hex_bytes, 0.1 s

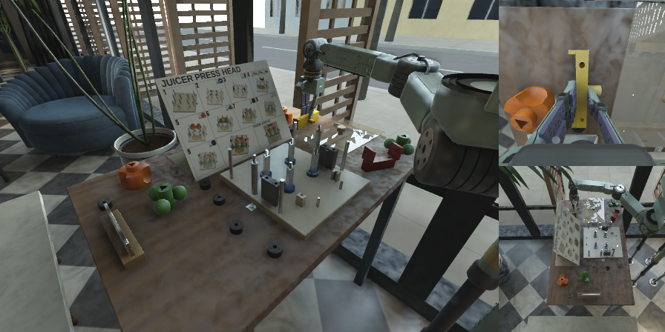R 238 372 972, 0 100 0, 66 0 -75, 17. Base. Camera 422, -1 54 84, 100 1 0

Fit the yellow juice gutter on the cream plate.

8008007E1800800800EE2800800800
